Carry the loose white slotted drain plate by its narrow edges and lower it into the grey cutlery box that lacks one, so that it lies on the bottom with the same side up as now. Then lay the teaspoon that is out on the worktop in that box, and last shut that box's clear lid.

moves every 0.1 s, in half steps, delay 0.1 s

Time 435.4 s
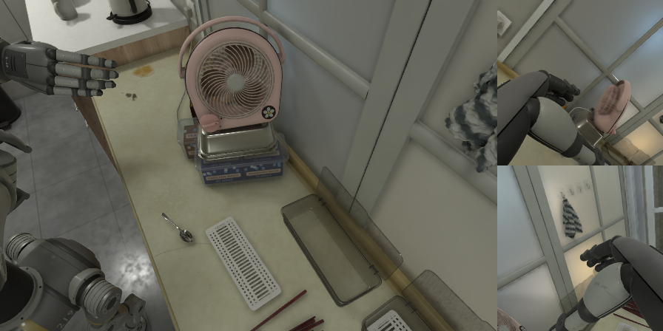C551 R437566356568549554571475434080t513490603i518589604m503590605r489590602l476588586e415581279 L353607433577501436436502423081t513510603i518411604m503411605r489410602l476412586e258672438

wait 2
Ri501500500r500491501l500498501
Rm501500500r500464495l502480506
Ri502500500m502500500r502447472l505455497
Rr502458456l506449473
Rr502482464l503469461
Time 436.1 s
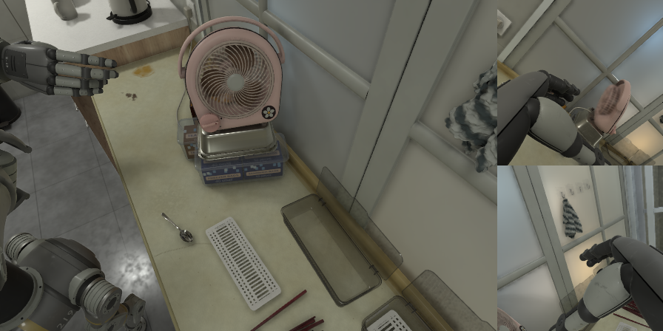C551 R437566356568549554571475434080t513490603i519589604m505590605r490541585l480552588e415581279 L353607433577501436436502423081t513510603i518411604m503411605r489410602l476412586e258672438

R500500500l502491469
Rl500500489
Rr500500496l501500496
R502504500498498500500r500500498
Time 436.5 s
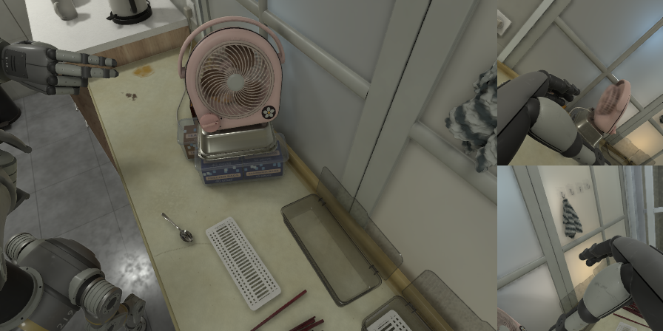C551 R437566356568549554571475434080t513489603i520589604m505590605r492533559l482532552e415581279 L353607433577501436436502423081t513510603i518411604m503411605r489410602l476412586e258672438

R506510497494494501500r500500498e498514490
R511516494489488504500l500501499e493526481
R514524489483484507500e487536474
R518530489477480508500e476540468
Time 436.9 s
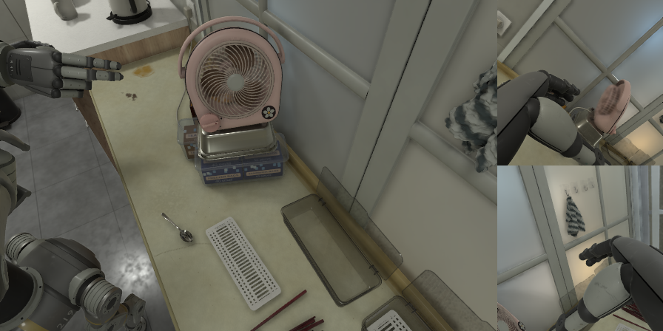C551 R439569355564554555575473440080t513489603i520589604m505590605r492533556l482533550e414586276 L353607433577501436436502423081t513510603i518411604m503411605r489410602l476412586e258672438

R520534488475478506500e461536460
R522536486475476508500e461538462
R522536486475476508500e477542474
R522536488475476508500
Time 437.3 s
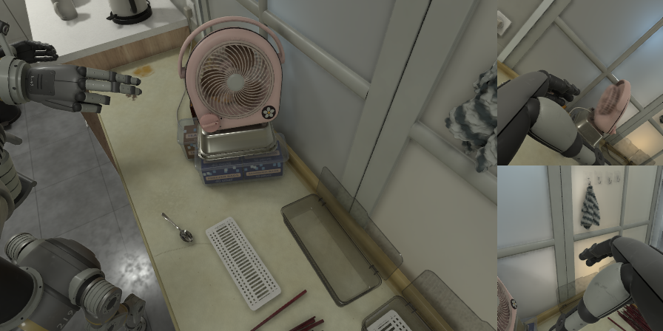C551 R444578352549569553587468462080t513489603i520589604m505590605r492533556l482533550e407595268 L353607433577501436436503423081t513510603i518411604m503411605r489410602l476412586e258672439

R523536490473474509500
R520536488473474509500
R522536488475476508500e494530491
R522538488475476508500e501530496
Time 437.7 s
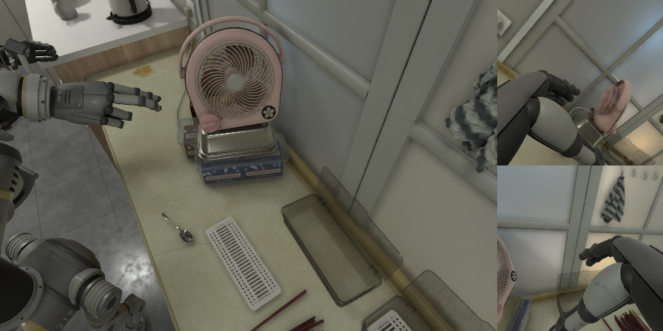C551 R448587349534582546594469486080t513489603i520589604m505590605r492533556l482533550e405603266 L353607433577501436436502423081t513510603i518411604m503411605r489410602l476412586e258672439

R524542488473476509500e499526496
R528550487473476507500
R532560484475476506500
R535570480475476508500
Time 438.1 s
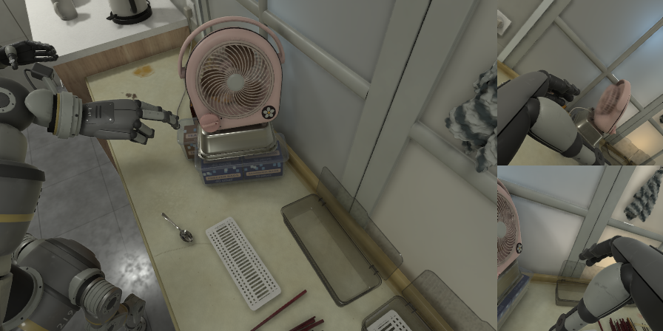C551 R454598346521592534596474510080t513489603i520589604m505590605r492533556l482533550e403608264 L353607433577501436436502423081t513510603i518411604m503411605r489410602l476412586e258672439

R539580477473476509500
R541586479473476509500
R543588478475476508500e493514497
R543590476475476506500e498512498
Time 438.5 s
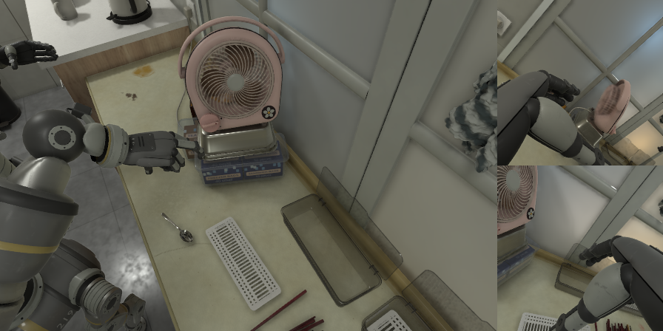C551 R463617341509598518594485532080t513489603i520589604m505590605r492533556l482533550e400611262 L353607433577501436436502423081t513510603i518411604m503411605r489410602l476412586e258672439

R543590476475478506500e502506500
R541592477479480506500e502498500
R541594479485484505500e500492500
R541596477489490504500e502498502
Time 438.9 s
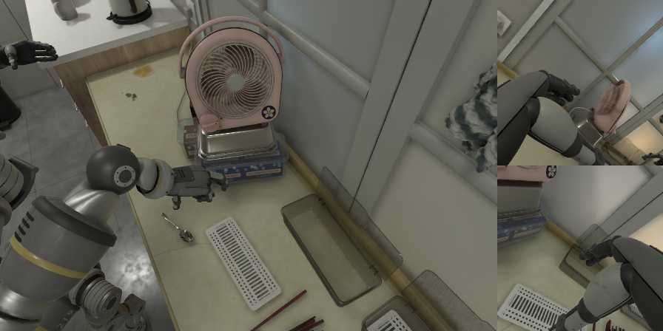C551 R472638335503600504588495548080t513489603i520589604m505590605r492533556l482533550e401611262 L353607433577501436436502423081t513510603i518411604m503411605r489410602l476412586e258672438

R539596477492494501500e507510503
R537596477494496501500e509514503
R536594475496496501500e513514506
R535590478496496501500e516514507
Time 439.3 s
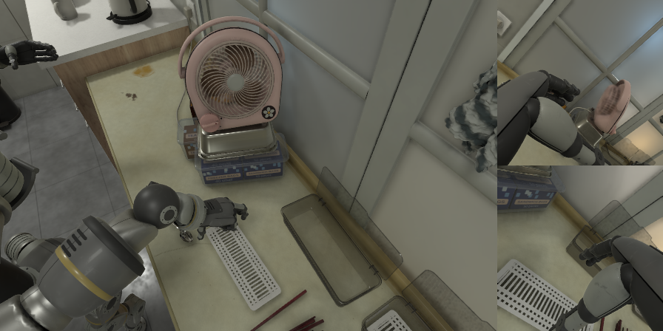C551 R480659330502600499586499552080t513489603i520589604m505590605r492533556l482533550e403614263 L353607433577501436436502423081t513510603i518411604m503411605r489410602l476412586e258672438

R529580483e516514509
R522560486498498500500e514510508
R517540491e511508506
R509522494
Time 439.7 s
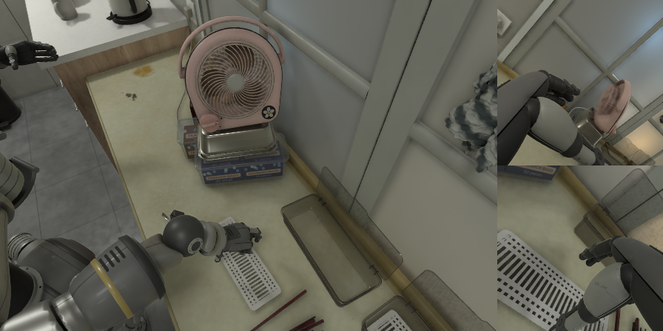C551 R485673327501600497585501553080t513489603i520589604m505590605r492533556l482533550e406616265 L353607433577501436436502423081t513510603i518411604m503411605r489410602l476412586e258672439

hold
hold
hold
hold
R500512500
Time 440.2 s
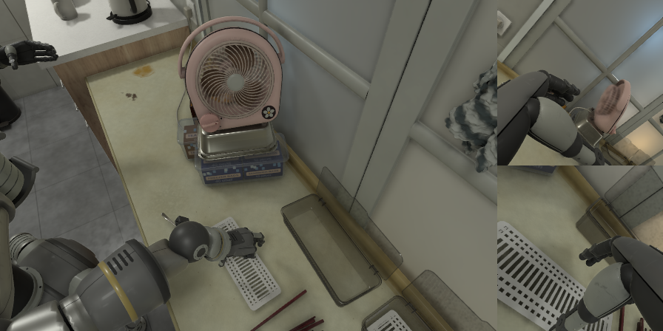C551 R486674326501600497585501553080t513489603i520589604m505590605r492533556l482533550e406616265 L353607433577501436436502423081t513510603i518411604m503411605r489410602l476412586e258672439

R500526500
R500536500
R500538500e505512503
R500534500
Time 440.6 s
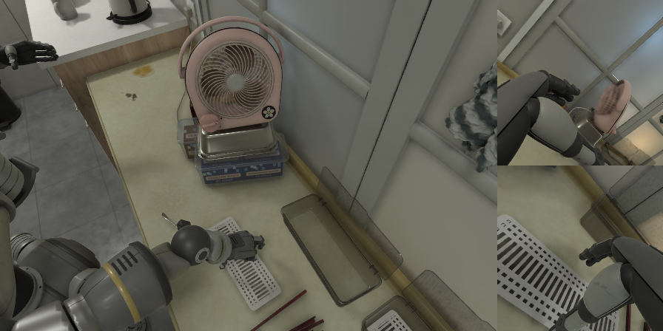C551 R486680326501600497585501553080t513489603i520589604m505590605r492533556l482533550e407618266 L353607433577501436436502423081t513510603i518411604m503411605r489410602l476412586e258672439

R500526500
R500522500
R500518500
hold
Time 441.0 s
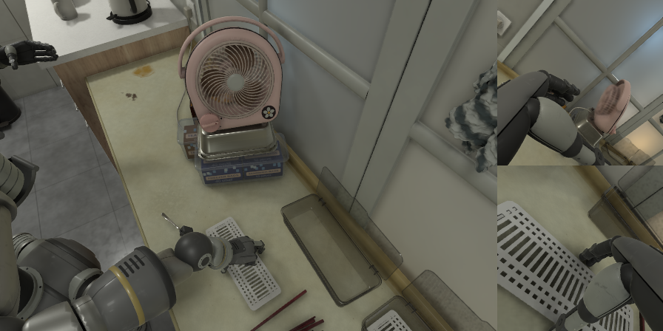C551 R486685326502600497585499553080t513489603i520589604m505589605r492533556l482533550e408619266 L352607433577501436436503423081t513510603i518411604m503411605r489410602l476412586e258672439

R500514500
R500514500
hold
Rt500502501i500496501m500496501
Rt500505501i500492501m500493501
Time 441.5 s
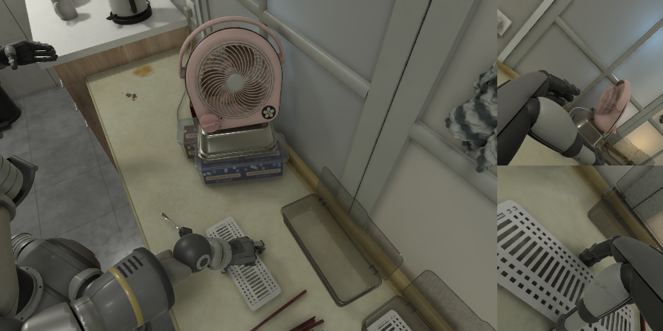C551 R486685326503600498585498553080t512489603i520588605m505589604r492533556l482533550e408619266 L352607433577500436436502423081t513510603i518411604m503411605r489410602l476412586e258672438

hold
Rt500505501i500494500m501492501
Rt500508501i500493500
Rt500506501i500497500
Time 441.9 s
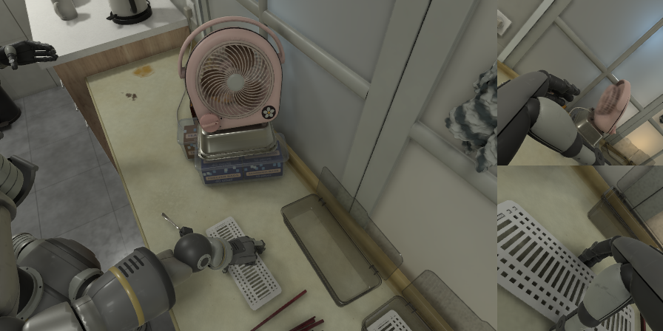C551 R486685327503600498585498553080t512491603i520583604m505588604r492533556l482533550e408619266 L352607433577501436436502423081t513510603i518411604m503411605r489410602l476412586e258672439

Rt500504501i500498501m501492501
hold
hold
Rm500492501
hold
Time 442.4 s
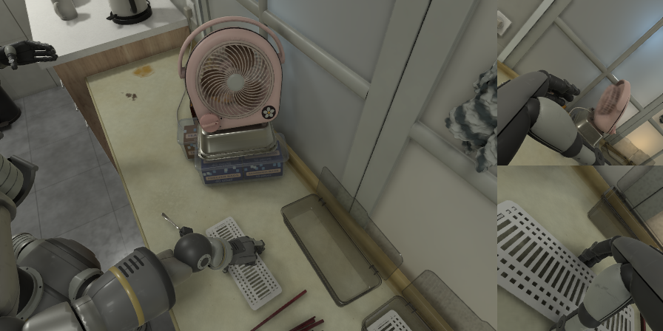C551 R486685327503600498585498553080t512492604i520584605m505585604r492534556l482533550e408619266 L352607433577501436436502423081t513510603i518411604m503411605r489410602l476412586e258672439

hold
Rm500492501
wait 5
Rt501507502i500497501m500496502r500501499
Rt501508502r500500498l500500499
Rr500500498l500500498
Rt500506501r500500498
hold
hold
R497506496
R499496496
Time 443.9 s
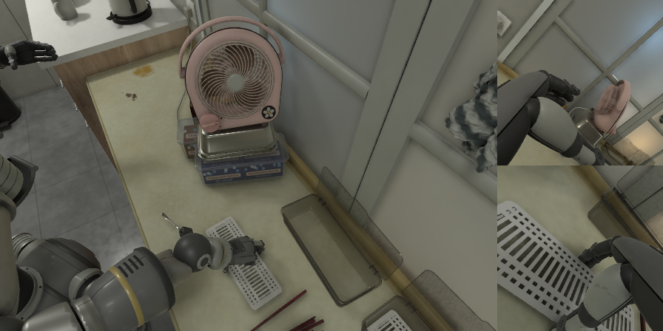C551 R486685327503600498585498553079t512492604i520584605m505586604r492534553l482533548e408618266 L352607433577501436436502423081t513510603i518411604m503411605r489410602l476412586e258672439

R502482498498500500500e498500498
R506468499501500496500e491502493
R512448500506502489500e486492492
R518436501509504482500e486474492
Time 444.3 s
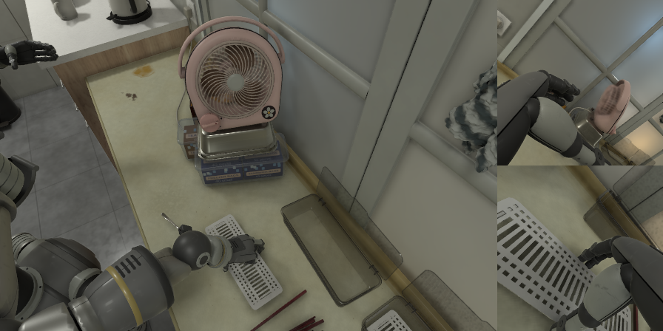C551 R487680326505600499585496553079t512493604i520584605m505584606r492534553l482533548e406618265 L353606433577501436436503423081t513510603i518411604m503411605r489410602l476412586e258672439

R523428502513504480500e486460492
R527426501514504477500e486468492
R541438501514504475500e500478500
R558456504514504475500e516496507
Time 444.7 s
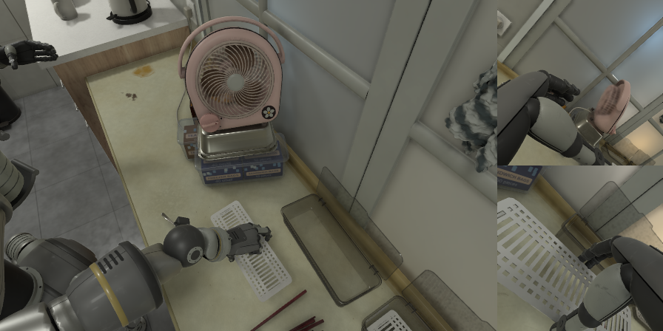C551 R493664327522597508584477549079t512493604i520584605m505584606r492534553l482533548e404611264 L353606433577501436436503423081t513510603i518411604m503411605r489410602l476412586e258672439

R572478506512504478500e527520514
R580494504510504478500t501506502i500496501m500497500r500501499
R582502506510504478500
R580506506511502480500
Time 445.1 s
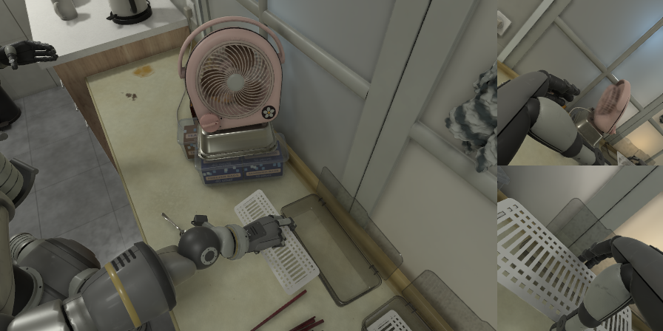C551 R512660328540590516579457543079t512492604i520583605m505584605r492534553l482533548e412616268 L353607433577501436436502423081t513510603i518411604m503411605r489410602l476412586e258672438

R580506504511502480500
R580504504511504480500
R576504505511504480500
R568506504509504482500
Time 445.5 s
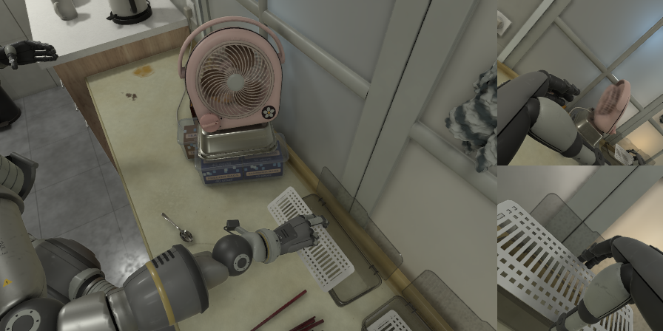C551 R528660330552583522574444538079t513492604i520583605m505584605r492535553l482533548e421623276 L353607433577501436436502423081t513510603i518411604m503411605r489410602l476412586e258672439

R551504503508502486500
R533502502505502491500
R516500499
hold
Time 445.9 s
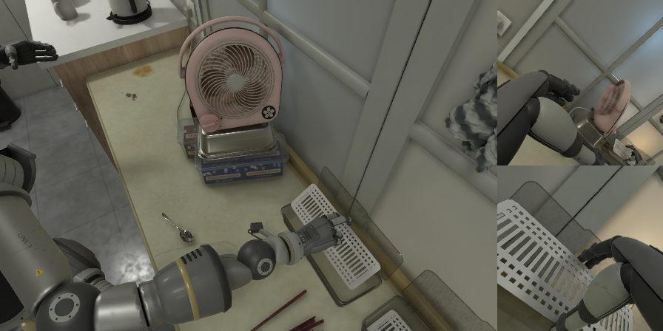C551 R538661330559577525569436534079t513492604i520583605m505584605r492535553l482533548e426628282 L353607433577501436436502423081t513510603i518411604m503411605r489410602l476412586e258672439

hold
Rt499507501
R500502500
R500512502502498502500
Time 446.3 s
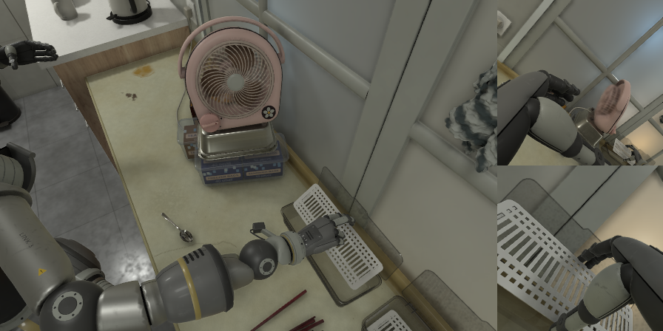C551 R538661330559577525569436534078t512492604i520583605m505584605r492535553l482533548e426628282 L353607433577501436436502423081t513510603i518411604m503411605r489410602l476412586e258672438

R500522502504496501500
R502530502
R504534501502498502500
R506536501
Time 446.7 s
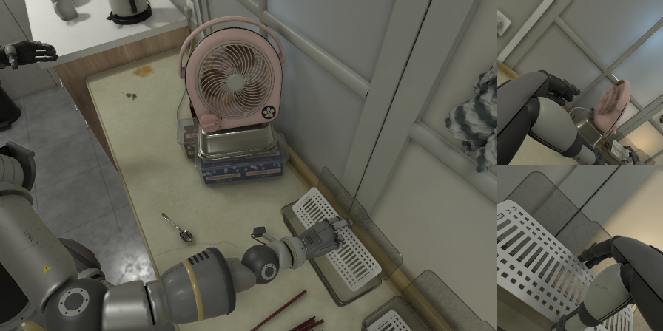C551 R539667331558577528569436534078t512492604i520583605m505584605r492535553l482533548e427629284 L353607433577501436436502423081t513510603i518411604m503411605r489410602l476412586e258672438

R507536503
R505532503
R505530503
R502522502
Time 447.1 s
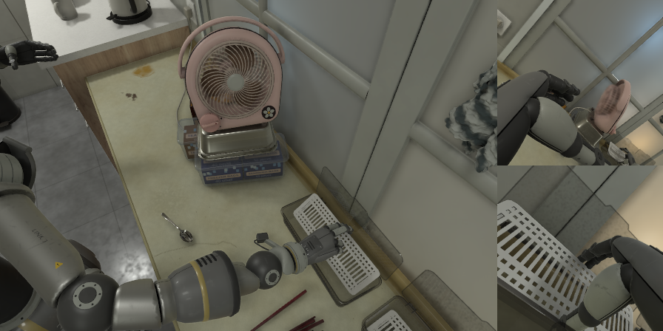C551 R540675331558577528569436534078t512492604i520583605m505584605r492535553l482533548e429632287 L353607433577501436436502423081t513510603i518411604m503411605r489410602l476412586e258672438

R502514502t501507502
R500510500
hold
hold
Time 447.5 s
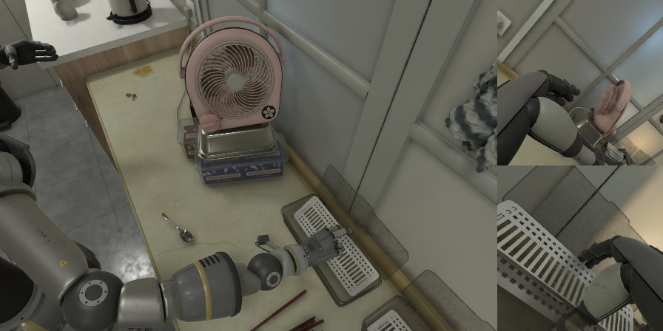C551 R540676332558577528569436534078t512493604i520584605m505584605r492535553l482533548e429634288 L353607433577501436436502423081t513510603i518411604m503411605r489410602l476412586e258672438

hold
Rt501505501i499497500m500498500
Rt500501500i500499500m500499500
Rt500499500i500500501m500500501
Ri500500501m500501500
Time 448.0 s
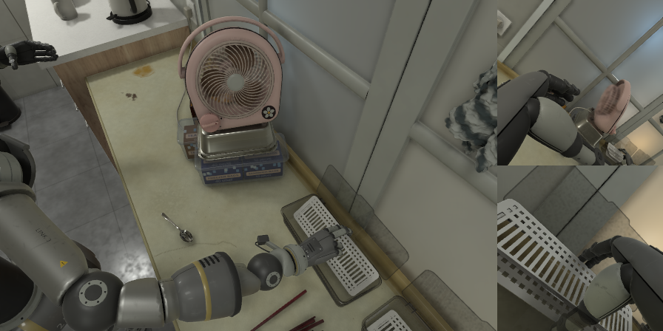C551 R540676332558577528569436534080t512493604i520585605m505585605r492535553l482533548e429633288 L353607433577501436436502423081t513510603i518411604m503411605r489410602l476412586e258672438

Rt500499500i500501500
Rt500498500m500501500
Rt500496499i500504499m500503500
Rt500495498i500505498m500505500
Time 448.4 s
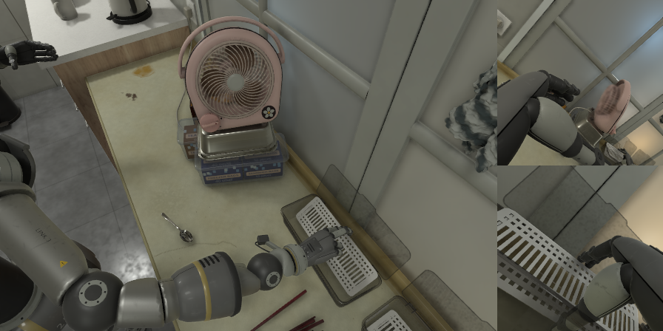C551 R540676332558577528569436534080t512492604i520584606m505586605r492535553l482533548e429633288 L353607433577501436436502423081t513510603i518411604m503411605r489410602l476412586e258672438

Rt500494498m500505500
Rt501493498i500503499m500506500
Rm500507499
Rt501493497
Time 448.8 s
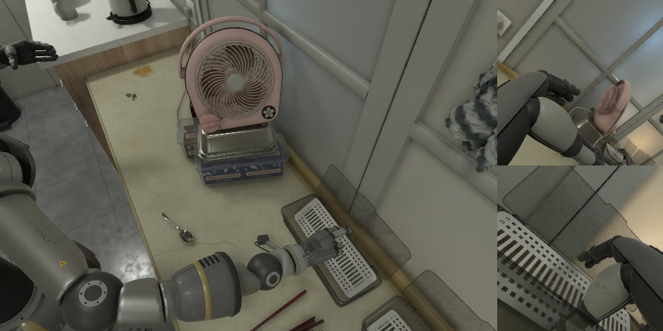C551 R540676332558577528569436534080t512490603i520587605m505586606r492535553l482533548e429634287 L353607433577501436436502423081t513510603i518411604m503411605r489410602l476412586e258672438

Ri500501500m500507499
Rt501494498m500507499
Rt501494498m500508499
hold
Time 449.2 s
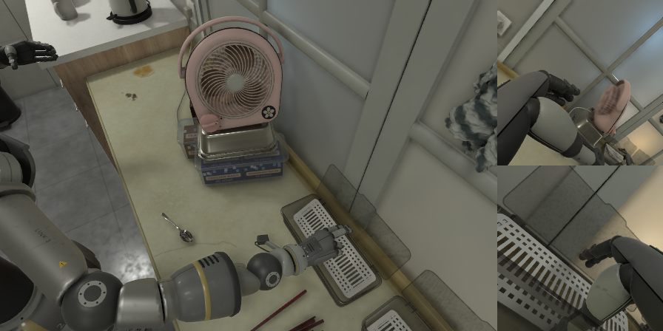C551 R540676332558577528569436534080t513488603i520589604m505587606r492535553l482533548e429634287 L353607433577501436436502423081t513510603i518411604m503411605r489410602l476412586e258672438

R502504500m500508498
Rm500508498
hold
hold
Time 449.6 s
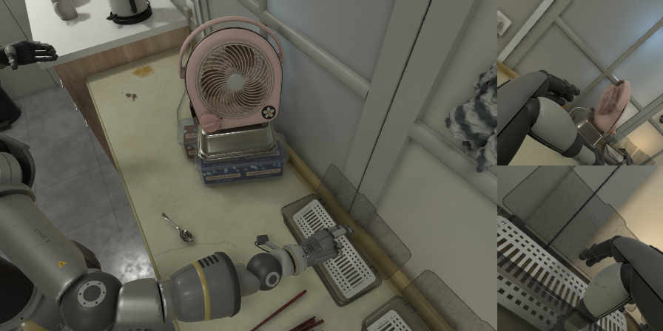C551 R540676331558577528569436534080t513487602i520589604m505590605r492535553l482533548e429633287 L352607433577501436436502423081t513510603i518411604m503411605r489410602l476412586e258672438

Rt499496498
hold
Rt499497498
hold
Rt499497499m500505499
Rt499498499
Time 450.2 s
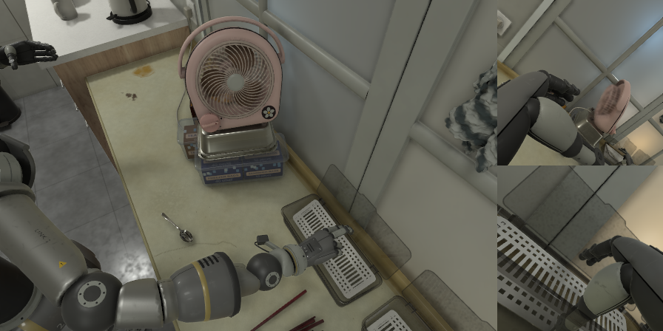C551 R540676331558577528569436534080t512487602i520589604m505591605r492535553l482533548e429634287 L353607433577501436436502423081t513510603i518411604m503411605r489410602l476412586e258672438

R502502500
R502500500t499499499m501503500
hold
R502496502m500501500
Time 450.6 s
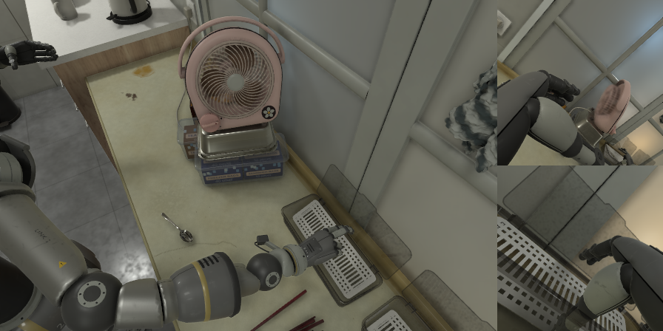C551 R540676331558577528569436534080t512486601i520589604m506593605r492535553l482533548e429633287 L353607433577501436436502423081t513510603i518411604m503411605r489410602l476412586e258672438

R502494502t499500500
Rt500502501m500499500
R500496500
R500496500t501502501m500498500
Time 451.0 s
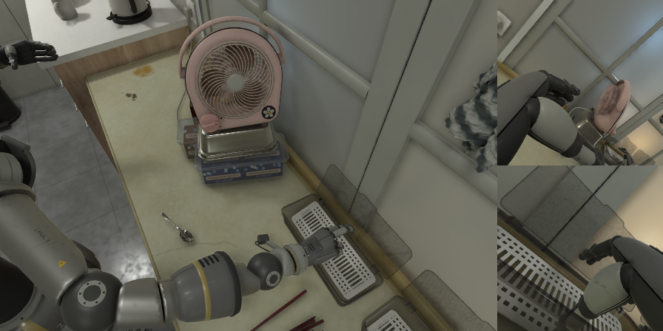C551 R540675331558577528569436534080t511487602i520589604m505592605r492535553l482533548e429633287 L353607433577501436436502423081t513510603i518411604m503411605r489410602l476412586e258672439

R500496500m500498500
R500494500
R498494500t500501501r500500501l500500501
R498494498m500499500r500500502
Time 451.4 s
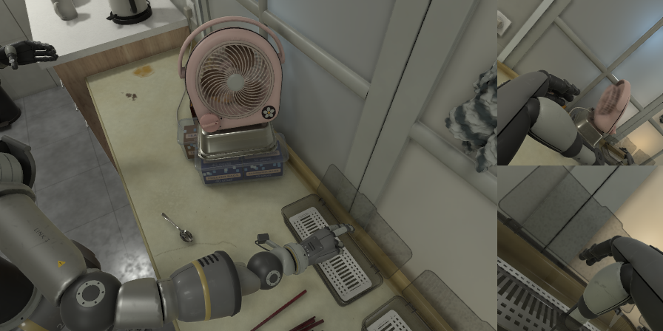C551 R540673332558577528569436534080t512488603i520589604m506590605r492534553l482533548e429632287 L353607433577501436436502423081t513510603i518411604m503411605r489410602l476412586e258672438

R497494496t500501501l500500501
Rl500500501
Rr500499501
hold
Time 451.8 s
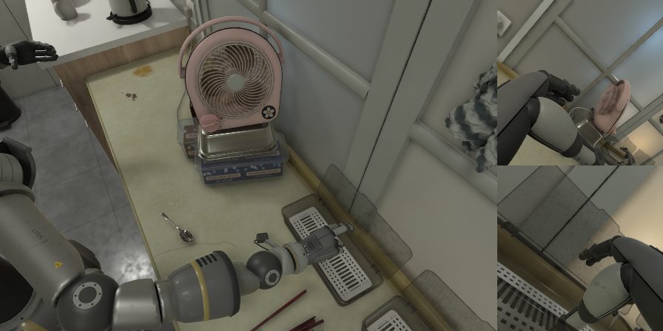C551 R540673331558577528569436534080t512490603i520589604m506590605r492534555l482533550e429631286 L353607433577501436436502423081t513510603i518411604m503411605r489410602l476412586e258672438

R500500500
Rt501500500
hold
R500500500t500506501i500497501m500498500
R498488500t500509501i500493501m500494500
R496472499t500511501i500490501m500491501
R491450493t500511500i500490500m500490500
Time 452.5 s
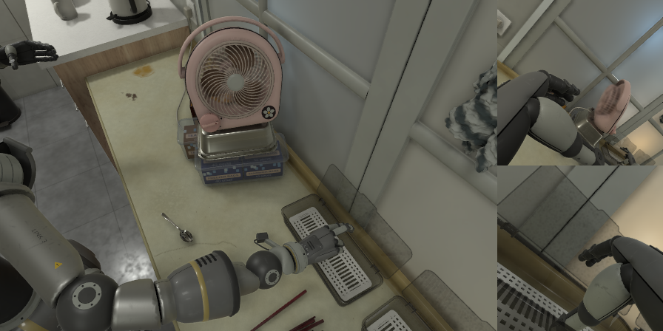C551 R539670331558577528569436534071t513498604i520581606m505584605r492534555l482533550e428630285 L353607433577501436436502423081t513510603i518411604m503411605r489410602l476412586e258672438

R483436493500498502500t500511500i500490500m500489500
R458440501499496504500t500511500i500490500m500489500
R432454508497492507500t500511500i500490500m500489500
R415472511497490507500t500511500i500490500m500489500
